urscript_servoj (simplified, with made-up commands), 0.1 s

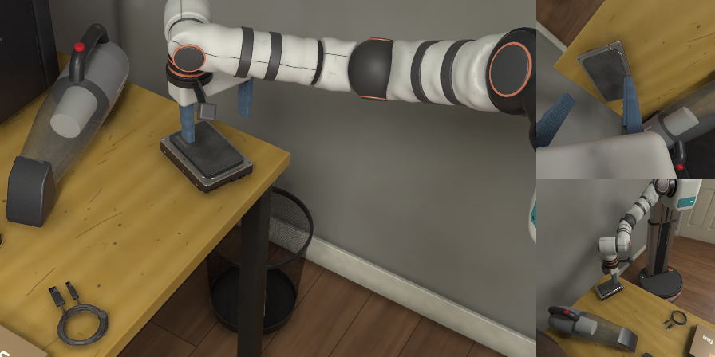R joints 22 55 71 50 -101 58, 380 -535 103, 0 -1 -100, 96 28 -1, 96. Torso joints 731. Camera 661 453 992, -28 -66 -69, -94 35 4
servoj([0.3856, 0.9675, 1.2379, 0.8751, -1.7542, 1.0098])
rq_move(0)
set_torso([0.731])

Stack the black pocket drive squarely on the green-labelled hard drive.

servoj([0.2961, 1.0419, 1.3582, 0.9954, -1.7575, 1.0987])
